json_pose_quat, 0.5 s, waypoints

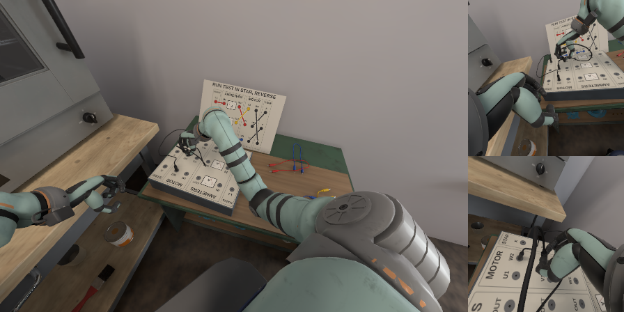R 546 -160 168, -7 30 -95, 98 20 -1, 1, tips 15 30 90, 15 49 92, 5 38 52. L 430 47 225, -20 -43 -88, -91 42 0, 11, tips 14 -22 90, 14 -57 92, 6 -36 62. Base. Head -36 41. Camera 142 -49 613, 50 -44 -75, -57 -81 9
{"right": {"position": [0.546, -0.160, 0.168], "rotation": [0.124, -0.624, -0.765, -0.097], "gripper": 0.001, "thumb": [0.015, 0.030, 0.090], "index": [0.015, 0.049, 0.092], "middle": [0.005, 0.038, 0.052]}, "left": {"position": [0.430, 0.047, 0.225], "rotation": [0.206, 0.520, -0.818, 0.130], "gripper": 0.011, "thumb": [0.014, -0.022, 0.090], "index": [0.014, -0.057, 0.092], "middle": [0.006, -0.036, 0.062]}, "base": [0.000, 0.000, 0.000], "head": [-0.620, 0.718]}

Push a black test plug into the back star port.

{"right": {"position": [0.579, -0.105, 0.162], "rotation": [0.298, -0.455, -0.823, -0.162], "thumb": [0.016, 0.039, 0.085], "index": [0.017, 0.040, 0.086]}, "left": {"position": [0.431, 0.047, 0.224], "rotation": [0.204, 0.520, -0.820, 0.128], "gripper": 0.012, "index": [0.014, -0.056, 0.091], "middle": [0.006, -0.037, 0.063]}, "base": [0.000, 0.000, 0.001], "head": [-0.619, 0.718]}
